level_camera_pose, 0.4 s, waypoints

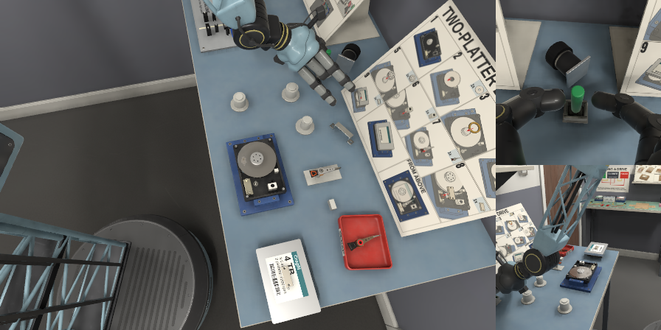R 221 600 557, 79 58 17, 22 -1 -98, 30, tips 0 -28 157, 30 124 157, 0 26 160, -30 125 157. Camera 658, -1 93 37, 100 1 0
R555650389579558517522499402030t500500500i500500500m500500500r500500500

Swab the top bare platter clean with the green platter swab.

R555650389579558517522499402019t500506501m500492500
